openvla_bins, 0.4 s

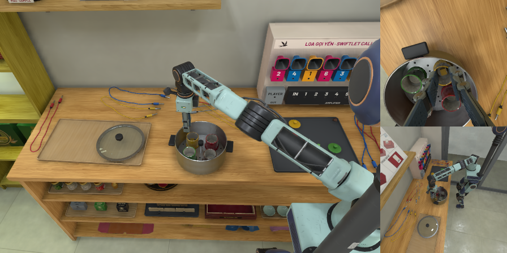R -13 -6 1198, 3 68 74, 17 -73 66, 25. Base. Camera 1006, -3 -68 -73

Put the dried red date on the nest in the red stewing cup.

125 126 128 128 128 128 47 128 128 128
